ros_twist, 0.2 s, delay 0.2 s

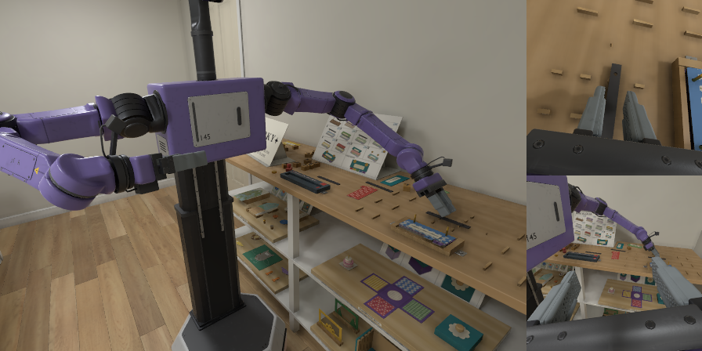R 372 -202 327, -18 98 -7, 95 19 23, 94. L 576 555 40, 71 -1 -71, -1 -100 0, 26. Base. Camera 954 -390 505, -79 51 -35, 56 83 -5

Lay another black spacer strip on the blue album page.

right_twist: {linear: {x: 0.000, y: 0.000, z: 0.000}, angular: {x: 0.00, y: 0.00, z: 0.00}}
right_gripper: {position: 0.094}
left_twist: {linear: {x: 0.005, y: 0.000, z: -0.004}, angular: {x: 0.00, y: 0.00, z: 0.00}}
left_gripper: {position: 0.026}
cmd_vel: {linear: {x: 0.000, y: 0.000}, angular: {z: 0.00}}
